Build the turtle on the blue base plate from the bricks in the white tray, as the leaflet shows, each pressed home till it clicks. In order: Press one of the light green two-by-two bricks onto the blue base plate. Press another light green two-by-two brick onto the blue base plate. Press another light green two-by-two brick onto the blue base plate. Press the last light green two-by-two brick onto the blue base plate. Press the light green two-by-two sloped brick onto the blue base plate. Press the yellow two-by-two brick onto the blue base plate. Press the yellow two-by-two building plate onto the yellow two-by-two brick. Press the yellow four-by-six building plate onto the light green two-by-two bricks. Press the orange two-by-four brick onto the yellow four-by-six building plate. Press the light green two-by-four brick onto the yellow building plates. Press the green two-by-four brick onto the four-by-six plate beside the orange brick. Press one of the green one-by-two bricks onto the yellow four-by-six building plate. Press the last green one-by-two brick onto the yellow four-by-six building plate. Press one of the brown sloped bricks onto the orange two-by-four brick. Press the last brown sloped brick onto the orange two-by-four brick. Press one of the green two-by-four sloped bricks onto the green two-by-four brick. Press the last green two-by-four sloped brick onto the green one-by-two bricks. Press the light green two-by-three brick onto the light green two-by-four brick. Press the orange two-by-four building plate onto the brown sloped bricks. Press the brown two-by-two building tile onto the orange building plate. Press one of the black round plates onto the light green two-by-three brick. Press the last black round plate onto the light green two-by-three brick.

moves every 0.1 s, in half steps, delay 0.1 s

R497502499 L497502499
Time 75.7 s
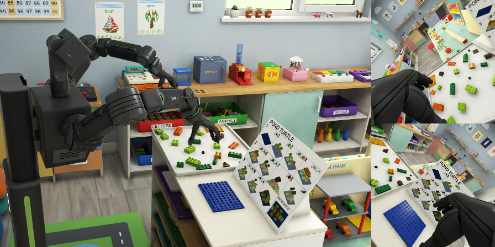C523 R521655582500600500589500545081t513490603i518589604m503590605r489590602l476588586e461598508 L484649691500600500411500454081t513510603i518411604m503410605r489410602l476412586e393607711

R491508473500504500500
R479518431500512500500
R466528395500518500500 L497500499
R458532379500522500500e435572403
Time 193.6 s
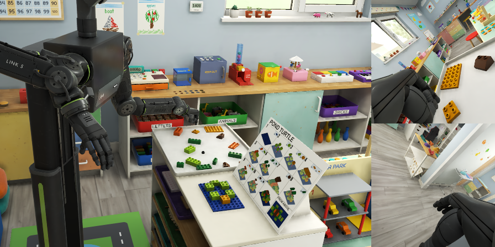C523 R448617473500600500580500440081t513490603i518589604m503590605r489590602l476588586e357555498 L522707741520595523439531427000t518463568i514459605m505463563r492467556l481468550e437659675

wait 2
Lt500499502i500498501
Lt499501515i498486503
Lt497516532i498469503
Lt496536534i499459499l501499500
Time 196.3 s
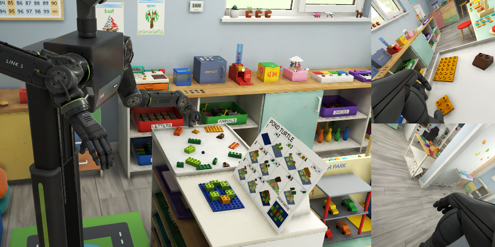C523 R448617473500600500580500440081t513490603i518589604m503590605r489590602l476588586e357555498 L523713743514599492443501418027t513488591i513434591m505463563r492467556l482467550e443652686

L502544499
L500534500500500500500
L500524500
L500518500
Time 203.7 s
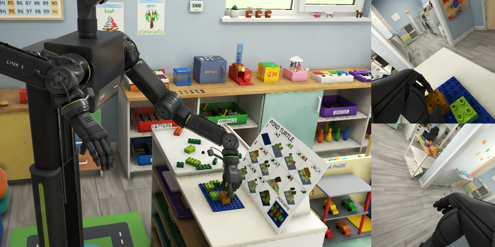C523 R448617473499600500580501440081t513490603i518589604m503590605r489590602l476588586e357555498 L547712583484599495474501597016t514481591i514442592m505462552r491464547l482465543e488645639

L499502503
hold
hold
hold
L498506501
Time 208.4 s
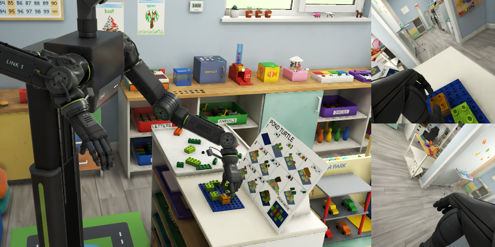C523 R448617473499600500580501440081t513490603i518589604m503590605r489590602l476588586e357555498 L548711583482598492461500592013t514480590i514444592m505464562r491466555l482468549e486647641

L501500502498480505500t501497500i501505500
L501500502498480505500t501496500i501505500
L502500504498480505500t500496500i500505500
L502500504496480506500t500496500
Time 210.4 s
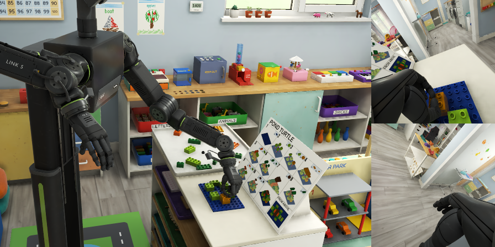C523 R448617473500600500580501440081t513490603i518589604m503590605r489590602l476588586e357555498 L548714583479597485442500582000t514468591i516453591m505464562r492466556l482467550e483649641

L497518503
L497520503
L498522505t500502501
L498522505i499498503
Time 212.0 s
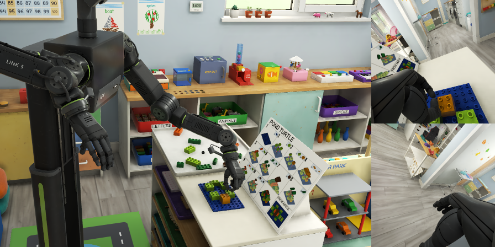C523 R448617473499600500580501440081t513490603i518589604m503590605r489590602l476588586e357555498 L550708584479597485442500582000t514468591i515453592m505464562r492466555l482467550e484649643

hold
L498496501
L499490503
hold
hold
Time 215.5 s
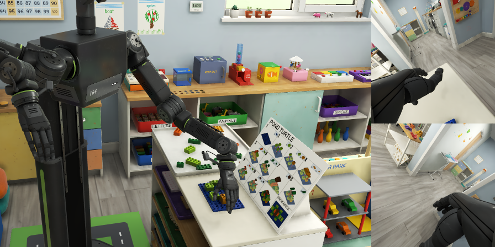C523 R413617482500600500562501422081t513490603i518589604m503590605r489590602l476588586e331555529 L540707563476597491465500594027t557427572i518388589m502387598r486404599l472428588e491649638

Lt492491493i501500501m501497498r500488491l498488493
Lt496507505i494524518m500521512r500508506
Lt493521511i492552524m500566508r502545517l503523511
Lt485533511i495566516m501579481r505577497l510554501
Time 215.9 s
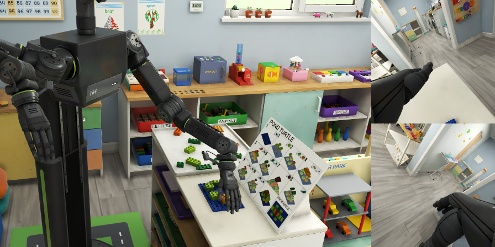C523 R413617482500600500562501422081t513490603i518589604m503590605r489590602l476588586e331555529 L540707563476597491465500594012t547417566i517395596m503390600r486387590l467404578e491649638

Lt475539501i499552504m502559460r506571464l513560478
Lt478528497i501527498m502524465l508540465
Lt485518495i500512497l505512472
Lt494506496m500501494r500501493l503501488
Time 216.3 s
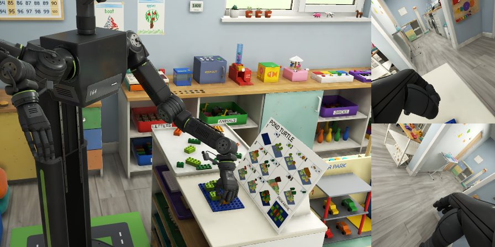C523 R413617482500600500562501422081t513490603i518589604m503590605r489590602l476588586e331555529 L540707563476597491465500594000t525454571i514454606m505462568r491466565l479467563e491649638

Lt497503499i500504499r500500496
L500498522499492498500t498502499i500501500r500499496l501500498
L501492551498482496500i500501500
L502492585498470494500
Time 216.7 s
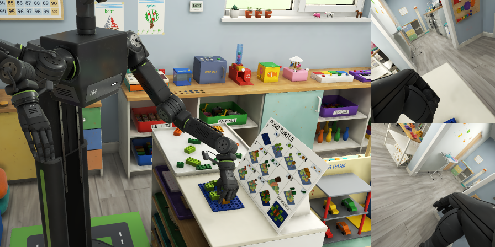C523 R413617482500600500562501422081t513490603i518589604m503590605r489590602l476588586e331555529 L540707564476597491464500593000t518462568i514459605m505463562r492467557l482468551e491649639

L502494611496462495500
L502498627497456493500
L503500635497454493500
L504500637497452493500
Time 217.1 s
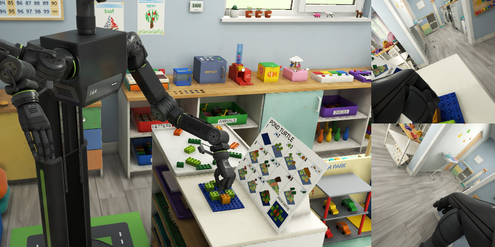C523 R413617482500600500562501422081t513490603i518589604m503590605r489590602l476588586e331555529 L541705582483597484444503583000t517463567i514460605m505463562r492466555l482468550e483655656

L504502637499452492500
L501502636499452492500
L501502636501452491500
L502502637501452493500e419500561
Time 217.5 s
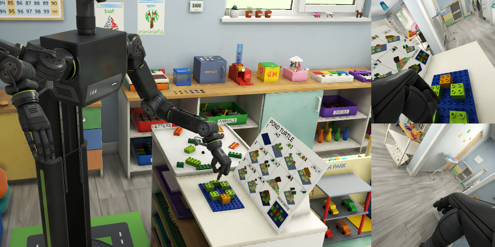C523 R413617482500600500562501422081t513490603i518589604m503590605r489590602l476588586e331555529 L542705605492598480423507564000t517463567i514460605m505463562r492466555l482468550e471657673

L504502637501452493500e421500549
L503504635501452493500
L503504635503450492500
L503504635505450491500
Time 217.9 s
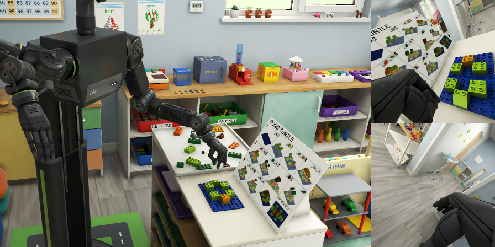C523 R413617482500600500562501422081t513490603i518589604m503590605r489590602l476588586e331555529 L542705624501598479411510544000t517463567i514460605m505463562r492466555l482468550e458657683

L503504635505450491500
L503504635505452491500
L503504635506452493500
L503504635506450493500
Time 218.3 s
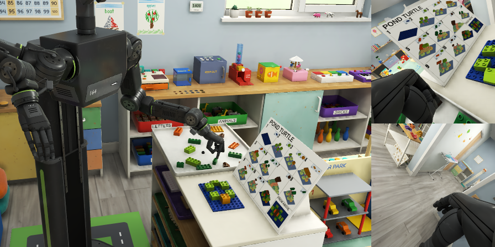C523 R413617482500600500562500422081t513490603i518589604m503590605r489590602l476588586e331555529 L543705649512598483402514514000t517463567i514460605m505463562r492466555l482468550e447657685

L503504635506450493500
L502504633509450494500
L503504635509450494500
L502504633509450494500
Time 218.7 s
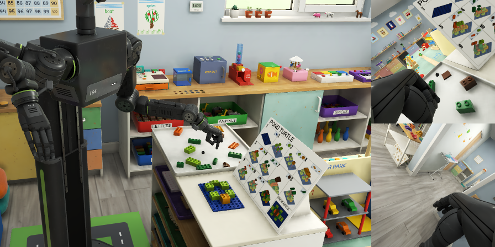C523 R413617482500600500562500422081t513490603i518589604m503590605r489590602l476588586e331555529 L544705672519598490402518487000t517463567i514460605m505463562r492466555l482468550e440657684

L504506632509450494500
L504506632509450496500
L504504632509450496500
L504504632510450498500
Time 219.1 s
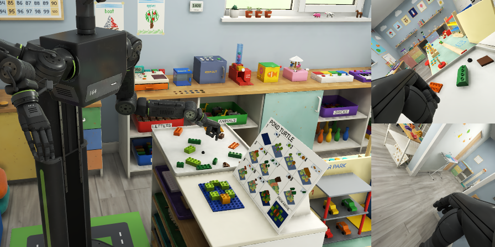C523 R413617482500600500562500422081t513490603i518589604m503590605r489590602l476588586e331555529 L545705694523597500410522461000t517463567i514460605m505463562r492466555l482468550e440659680

L504504632510450498500
L504506632510450498500
L503504630508450499500
L505504630509452501500
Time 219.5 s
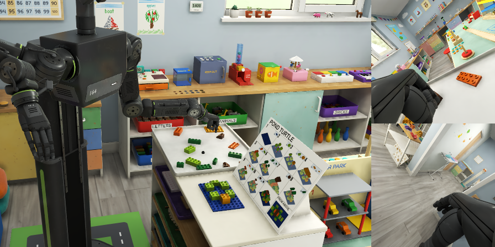C523 R413617482500600500562500422081t513490603i518589604m503590605r489590602l476588586e331555529 L546705717523597512425525439000t517463567i514460605m505463562r492466555l482468550e446661676

L505504630509452501500
L505504625511452500500
L505506619509454501500
L505510602509460501500
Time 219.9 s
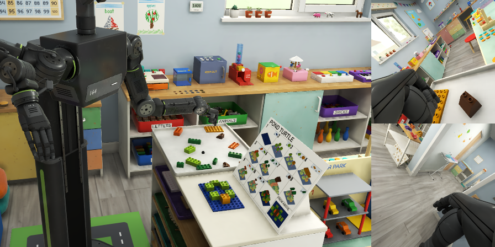C523 R413617482500600500562500422081t513490603i518589604m503590605r489590602l476588586e331555529 L547705739519596522444528422000t517463567i514460605m505463562r492466555l482468550e459659676

L504512585507466501500
L501512556505478502500
hold
hold
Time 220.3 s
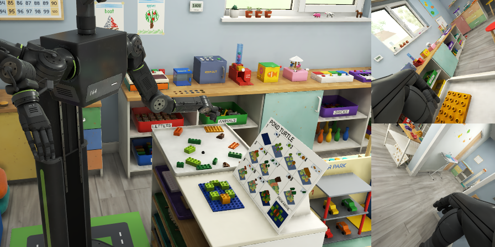C523 R413617482500600500562500422081t513490603i518589604m503590605r489590602l476588586e331555529 L548707752514595528459531414000t517463567i514460605m505463562r492466555l482468550e471655679

hold
L500502500500498500500
hold
hold
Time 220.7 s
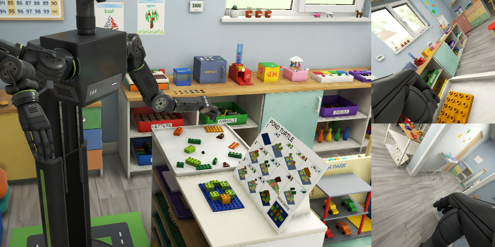C523 R413617482500600500562500422081t513490603i518589604m503590605r489590602l476588586e331555529 L548707753513595528460531414000t517463567i514460605m505463562r492466555l482468550e472654679

L498518501
L498532501
L498544501
L498546501
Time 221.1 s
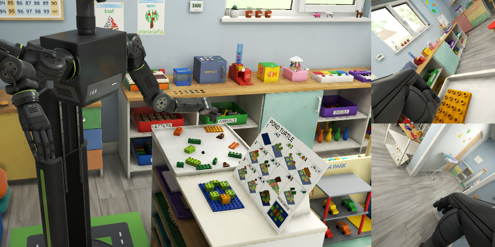C523 R413617482500600500562500422081t513490603i518589604m503590605r489590602l476588586e331555529 L548710753513595528460531414000t517463567i514460605m505463562r492466555l482468550e473654679

L500540500
L499532498
L500524500
L499518498
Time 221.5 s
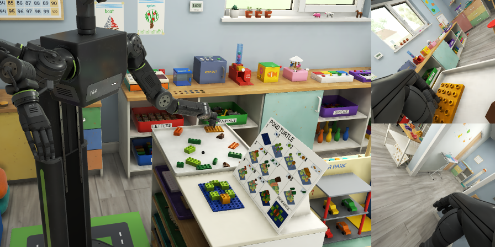C523 R413617482500600500562500422081t513490603i518589604m503590605r489590602l476588586e331555529 L547716753513595528460531414000t517463567i514460605m505463562r492466555l482468550e476652680

L493512494
L484508487
L475506482
L472506479
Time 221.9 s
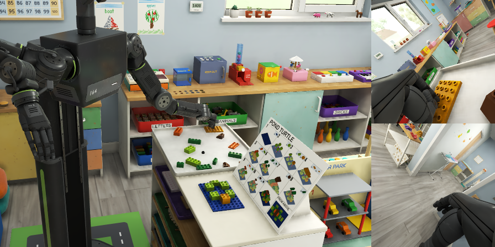C523 R413617482500600500562500422081t513490603i518589604m503590605r489590602l476588586e331555529 L546717752513595528460531414000t517463567i514458605m505463562r492466555l482468550e476652680

L472506479i500502499
L474506478
L474506478i500502499
L472506479i500499500
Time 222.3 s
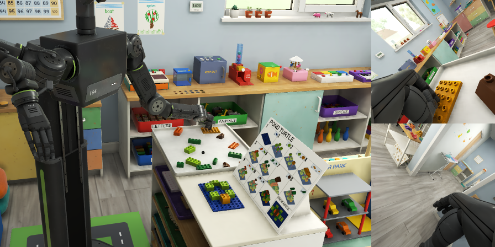C523 R413617482500600500562500422081t513490603i518589604m503590605r489590602l476588586e331555529 L542717748513595528460531414000t517463567i514459605m505463562r492466555l482468550e470657676

L472506479
L472506479
L474506478i501504499
L474506478i501505499
